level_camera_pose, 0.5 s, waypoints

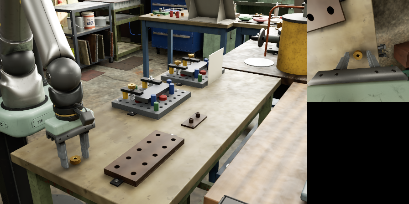R -207 467 714, 0 100 0, -69 0 -73, 51. Base. Camera 483, -1 40 91, 100 2 0
R448617428500600500431500427051 B500500500

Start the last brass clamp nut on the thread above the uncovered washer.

R449612429500600500433500426000
